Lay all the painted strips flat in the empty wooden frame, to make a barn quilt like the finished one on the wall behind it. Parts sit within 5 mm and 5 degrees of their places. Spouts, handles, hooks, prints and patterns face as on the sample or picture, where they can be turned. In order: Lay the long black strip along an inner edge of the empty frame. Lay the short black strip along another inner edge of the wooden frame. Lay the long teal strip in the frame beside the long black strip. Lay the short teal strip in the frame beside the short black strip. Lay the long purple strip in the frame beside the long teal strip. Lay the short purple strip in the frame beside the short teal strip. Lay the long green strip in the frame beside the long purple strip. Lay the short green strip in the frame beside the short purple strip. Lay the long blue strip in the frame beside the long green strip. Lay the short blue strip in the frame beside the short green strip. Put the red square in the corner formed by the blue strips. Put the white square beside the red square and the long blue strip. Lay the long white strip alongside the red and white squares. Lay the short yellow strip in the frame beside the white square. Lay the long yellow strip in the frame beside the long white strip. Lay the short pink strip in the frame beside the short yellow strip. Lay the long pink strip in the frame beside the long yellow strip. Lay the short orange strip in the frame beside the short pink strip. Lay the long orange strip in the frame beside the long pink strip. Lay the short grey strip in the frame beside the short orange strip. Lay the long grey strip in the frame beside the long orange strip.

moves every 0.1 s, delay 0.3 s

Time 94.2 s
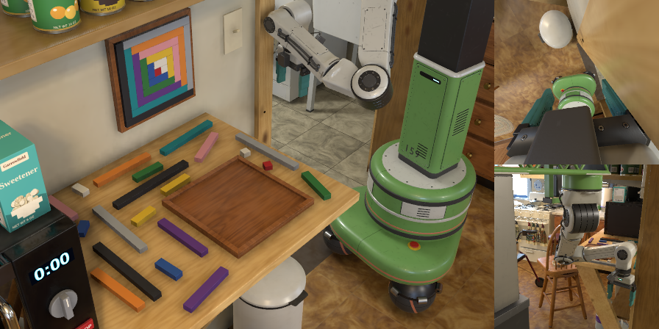C537 R534739659500600500441500581094e580700593

hold
B500501500
B499504500
B498509500
B498513500
B497517500
B496521500
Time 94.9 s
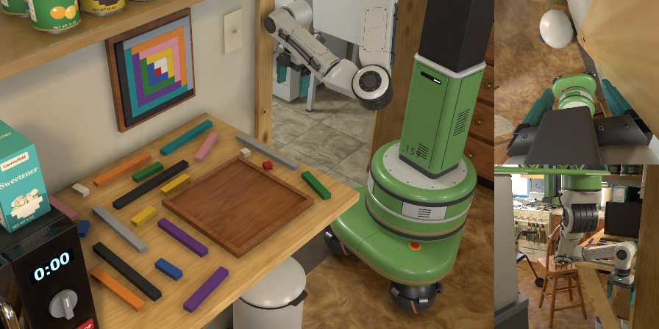C537 R536739658500600500441500581094e582700592

B495525500
B494529500
B494533500
B493536500
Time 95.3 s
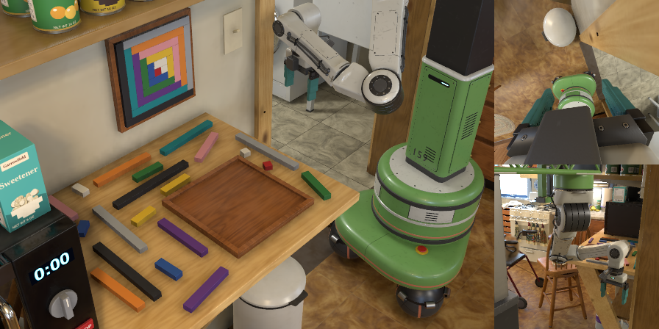C537 R542739651500600500441500581094e588700585

B493539500
B492542500
B491544500
B491546500
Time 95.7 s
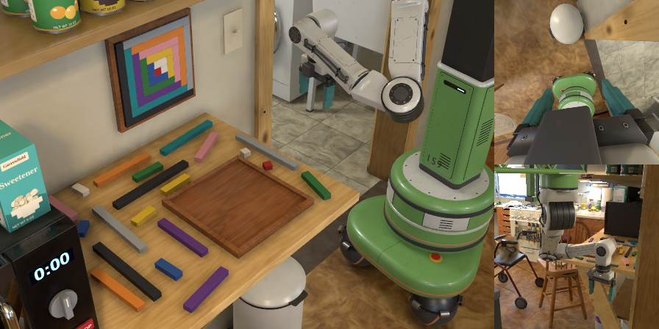C537 R554739640500600500441500581094e600700574

B491549500
B491551500
B490552501
B490552501
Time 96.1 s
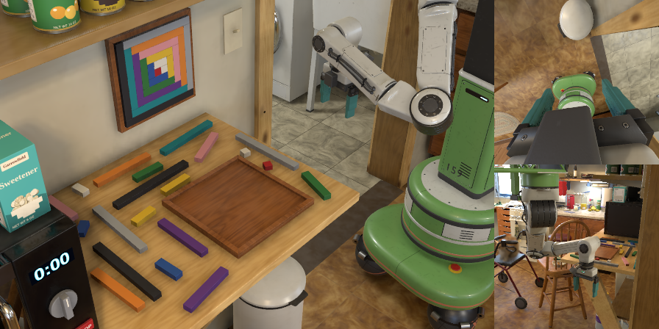C537 R569739626500600500441500581094e615700560

B490553500
B490554500
B490554500
B490554500
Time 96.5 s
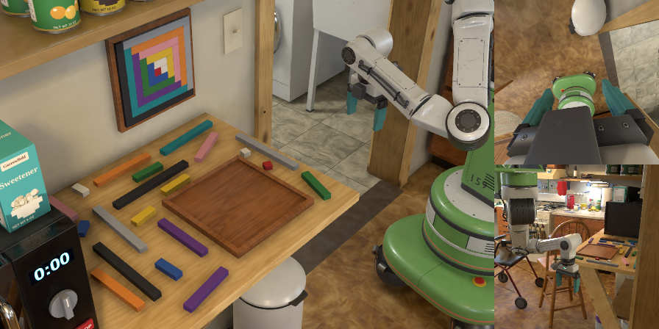C537 R585739611500600500441500581094e629700548

B490553500
B490551500
B490550500
B491549500
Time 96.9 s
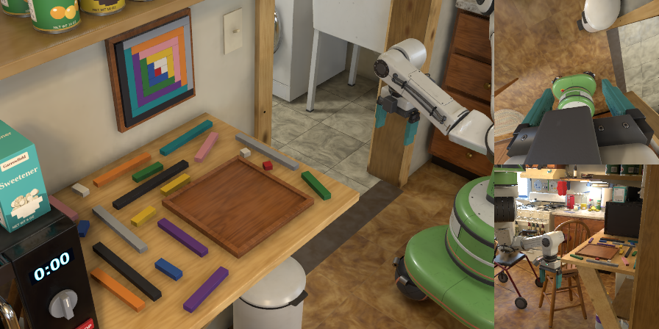C537 R604739592500600500441500581094e651700527

B491547500
B491544500
B492541500
B493538500
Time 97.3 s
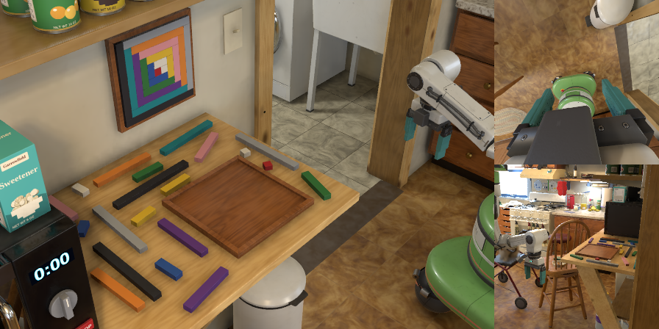C537 R621739577500600500441500581094e667700512

B493535500
B494532500
B495529501
B495525501
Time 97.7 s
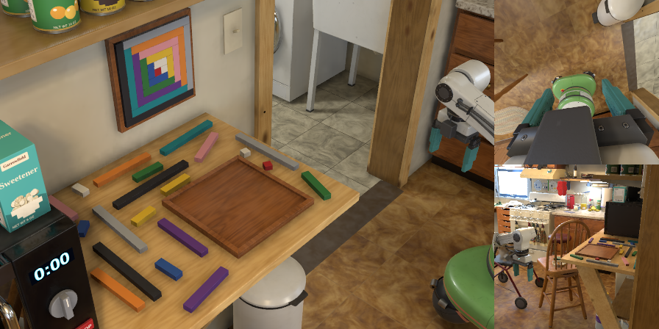C537 R632739567500600500441500581094e677700502

B496521500
B497516500
B498512500
B498508500
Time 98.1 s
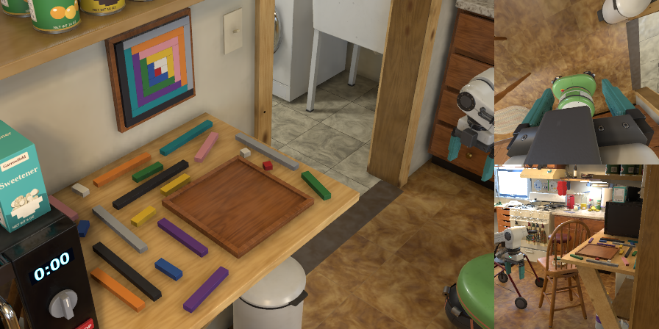C537 R642739557500600500441500581094e688700492

B499504500
hold
hold
hold
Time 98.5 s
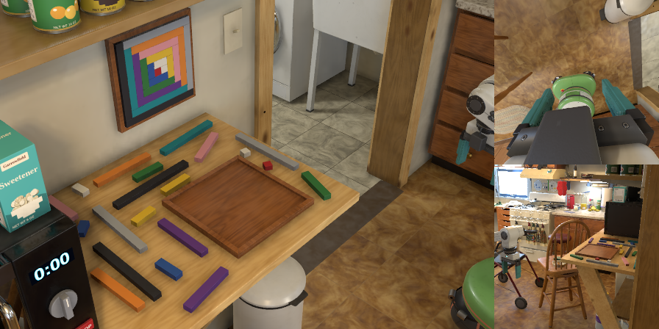C537 R645739555500600500441500581094e691700489

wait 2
R499500501
R497501502501500501500
R495503504e503507504
R494504505502500502500e504509508
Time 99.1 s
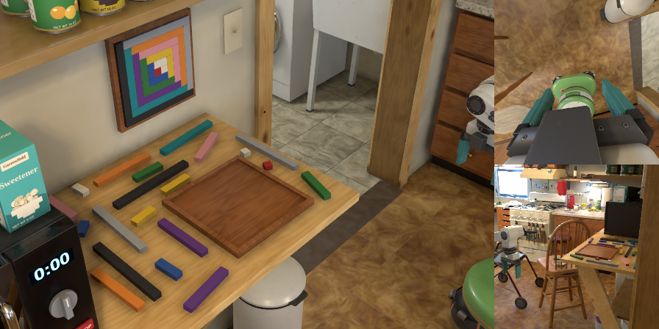C537 R645739555500600500441500581094e691700489

R492504506502500502500e504510509
R490504507502500503500e504511511
R487505508503500504500e505513513
R486507510503500504500e505515515
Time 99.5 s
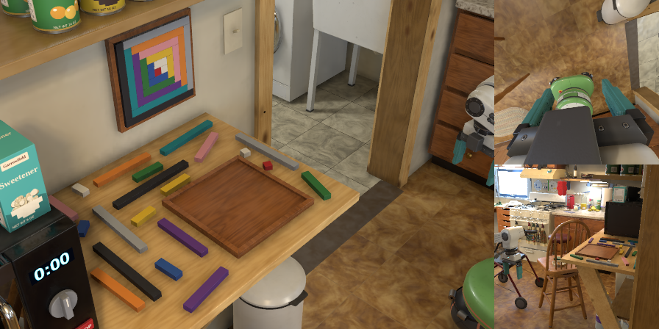C537 R642740557498600503441497581094e692703492

R484507510503500504500e505516517
R482507512503500505500e505517520
R480507512503499506500e506518522
R478507512503499506500e505519525
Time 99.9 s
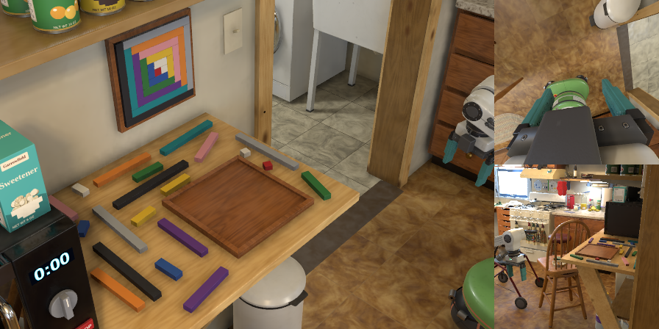C537 R636743561492599507442490581094e694709498

R476507512503500506500e505520527
R474507512503500507500e504520530
R473506513503499507500e503519532
R472506513502499507500e502518535
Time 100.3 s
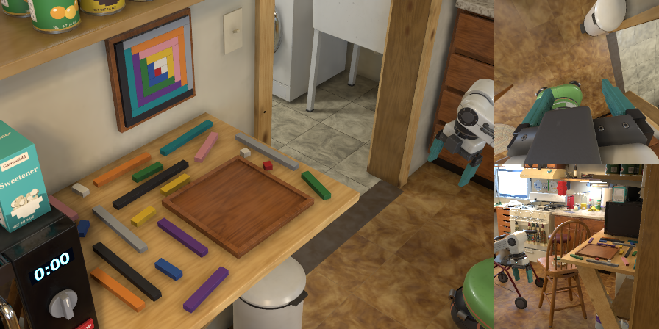C537 R627746565484598511442482580094e696717509

R470505512502499507500e500517537
R469505512501499507500e499516540
R468504511500499507500e497515542
R467502511500499507500e495513543
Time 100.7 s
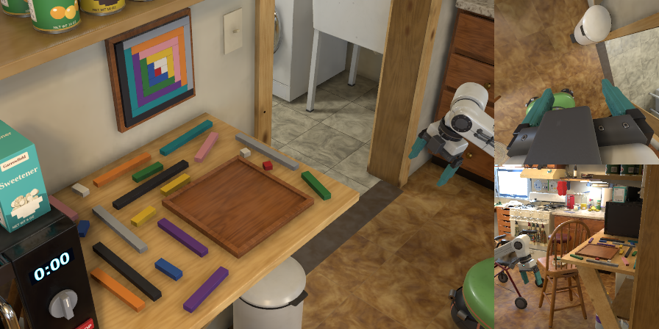C537 R616749570475596514443474578094e696723519

R466501509499499507500e492511544
R465500508499498507500e490508545
R465500504498496506500e488505546
R465499500498494505500
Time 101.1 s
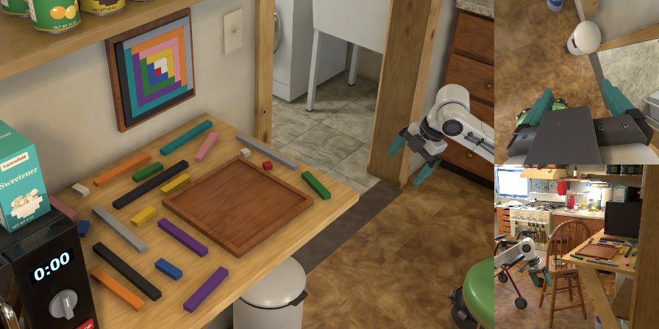C537 R600751575465593514446468577094e693731542

R466499497498491503500
R467499493498489501500
R469499490498487500500
R472500488498487499500e475490544
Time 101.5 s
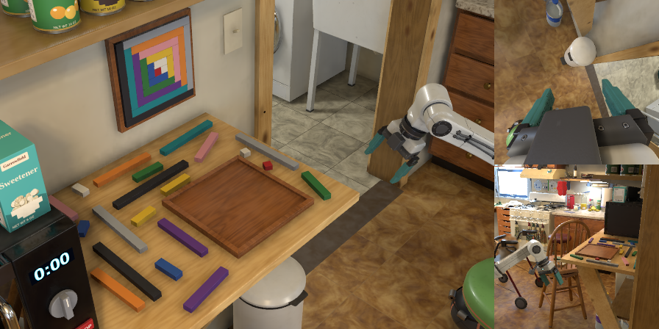C537 R586751575458590508441466573094e687732562

R476500489499487497500e474486544
R478500490499487496500e472482542
R480498491499487495500e471479538
R482498492500488495500e470477536
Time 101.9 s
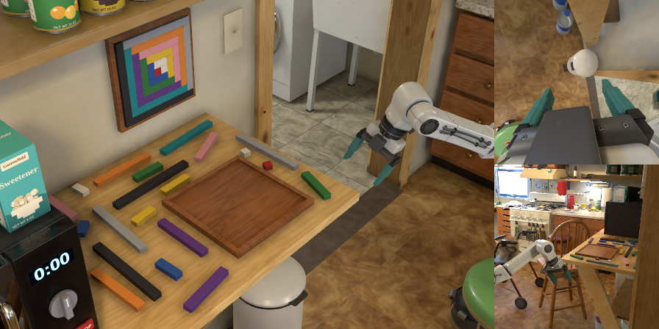C537 R574751571460591499428469562094e676728581

R483496494500489494500e469474534
R485495496501490493500e468471531
R486492498501492493500e468468528
R487490499501494494500e469466525
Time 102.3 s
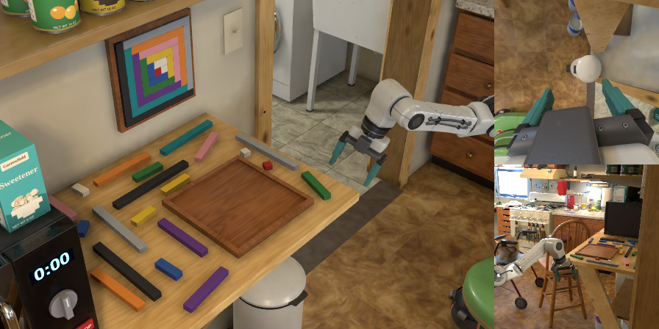C537 R566750567468594493417475549094e663718596

R487488500501495494500e470465522
R488487501501495493500e470464518
R488484502502496493500e471462515
R488482503502498494500e473461512
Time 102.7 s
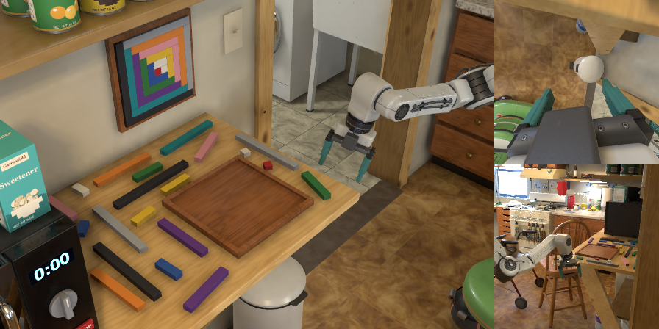C537 R560746567478597493410483540094e649704607

R489480502502499495500e475461510
R489478503502499495500e476462507
R490477502501500495500e477462505
R490476502501500495500e480463503
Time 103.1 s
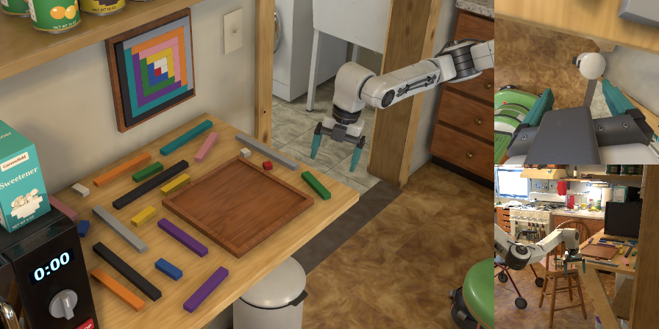C537 R555739568487599495407490536094e637687612

R490476501502501496500e481464500
R491475500502501497500e483465499
R491475500501502497500e485466498
R492475500501502497500e487468497
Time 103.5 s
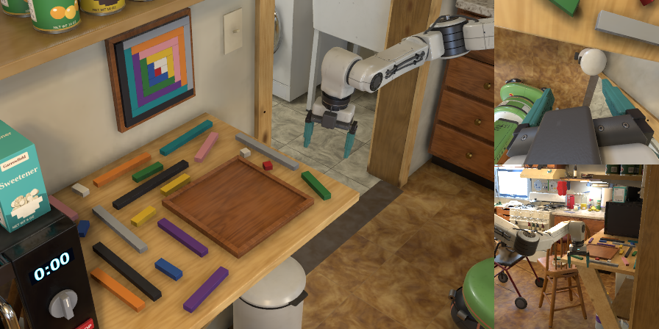C537 R550729568494600497407495536094e628672613

R493476498501502498500e488469496
R493477498500502499500e490473496
R494478498500502499500e492476496
R495480498500502499500e492479495
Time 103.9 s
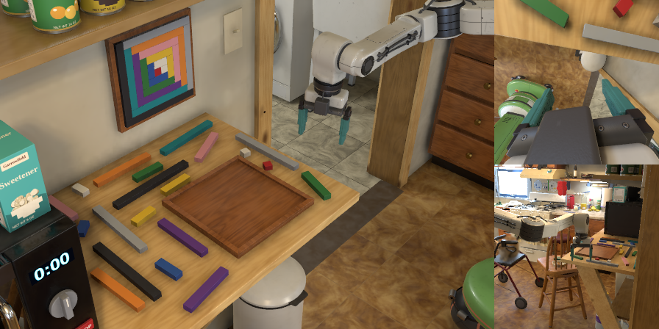C537 R547719568498600499408498539094e622658612

R496481497500502499500e493478495
R496483497e494482495
R497486498500501499500e495486495
R498489499e496488496
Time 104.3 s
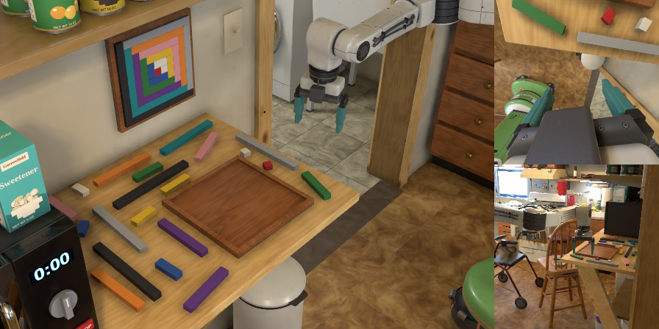C537 R544711567499600500409499542094e620648610

R499491499500501500500e499491499
R499493499e499495499
Re499498499
R500499499
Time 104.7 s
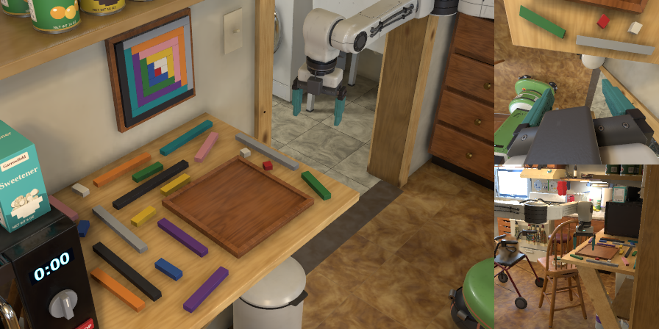C537 R543705566500600500410500543094e618643609

hold
R500499500
hold
hold
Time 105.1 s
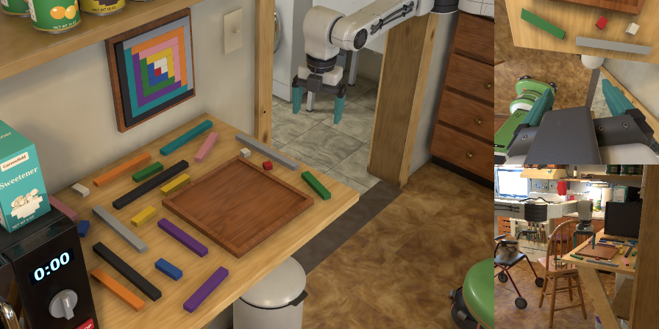C537 R543705566500600500410500543094e618642609

hold
B503501499
B506502498
B509503497
B512504496
B514505495
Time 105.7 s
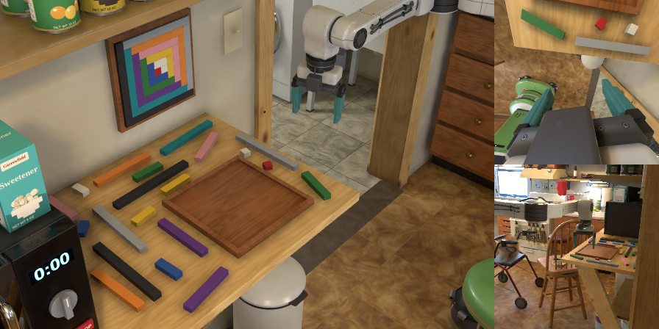C537 R542705565500600500410500543094e617642608

B517506494
B520507493
B523508493
B525509492
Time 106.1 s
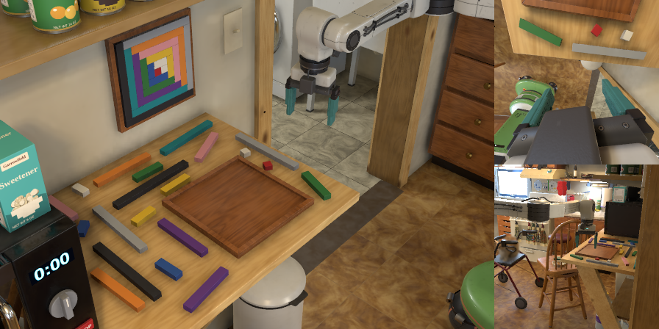C537 R538705563500600500411500545094e614642605

B527510491
B529511490
B531511489
B533511488
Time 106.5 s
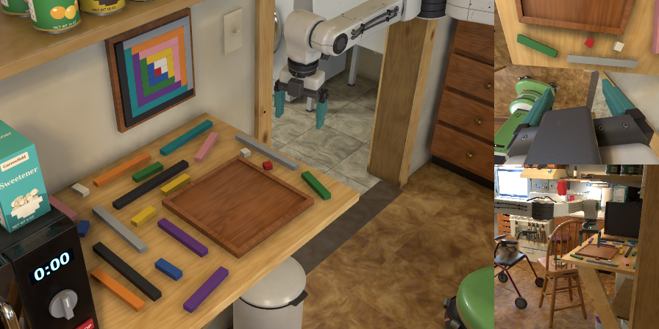C537 R531705560500600500412500547094e609642600

B535512488
B537513488
B538513488
B539513487
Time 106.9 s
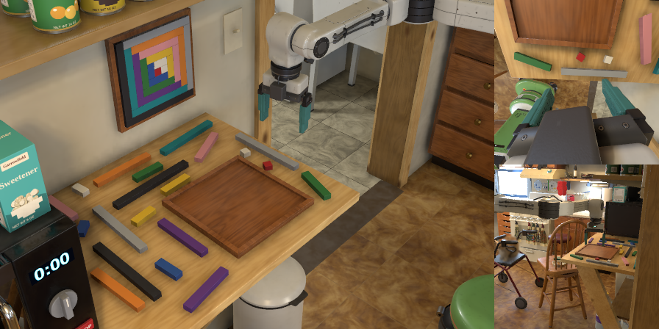C537 R520705555500600500413500550094e598642592

B539514487
B540514486
B540514486
B540514486
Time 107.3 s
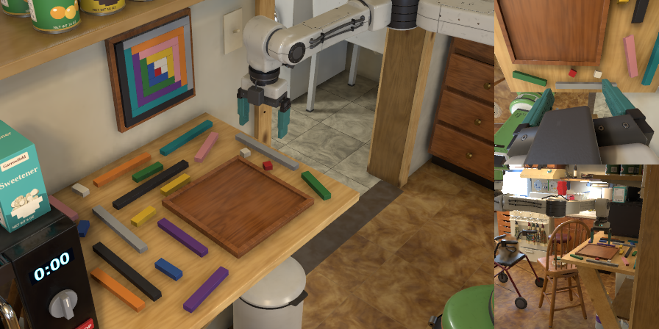C537 R507705550500600500415500553094e587642583

B541514487
B541514487
B540513487
B538513487
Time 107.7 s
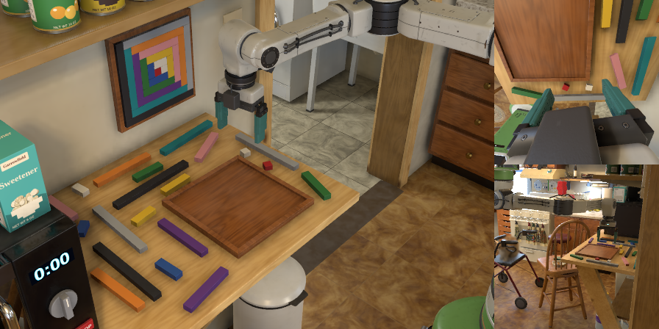C537 R494705545500600500418500557094e575642575

B537513487
B537513487
B536513488
B534512489
